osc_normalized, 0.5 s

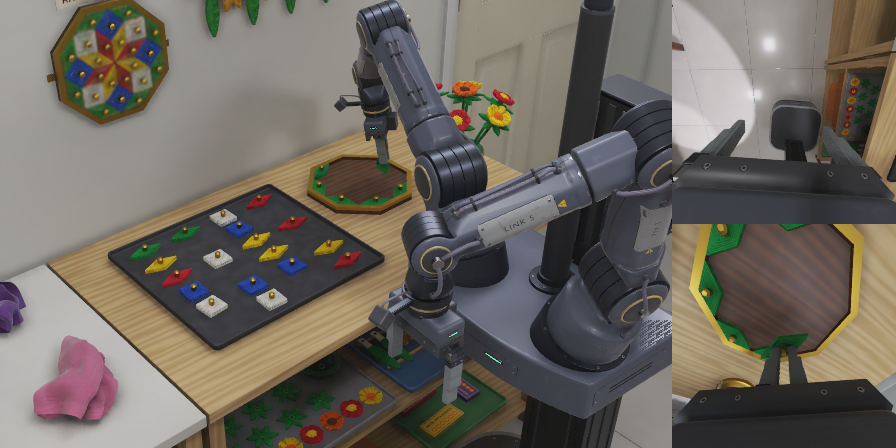R -144 -648 90, -11 14 -98, -75 -67 -1, 11. L 422 140 280, 0 0 -100, 0 -100 0, 110. Base. Camera 1110 868 1189, -49 -67 -55, -81 59 0

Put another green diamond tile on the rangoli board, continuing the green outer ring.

[-0.319, -0.034, -0.137, -0.005, -0.006, 0.155, 0.87, -0.003, 0.001, 0.001, 0.000, 0.000, 0.000, -1.00, 0.000, 0.000, 0.000]
